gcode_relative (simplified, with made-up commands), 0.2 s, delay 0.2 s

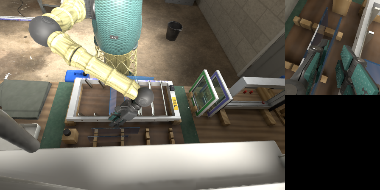R 813 58 929, 17 -55 -82, -98 -16 -10, 25. Base. Camera 1126 92 1648, -56 13 -82, 2 99 15

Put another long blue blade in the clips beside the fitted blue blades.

G91 G1 X3.3 Y1.1 Z-4.7 A0.0 B0.9 C-1.2 S25.1
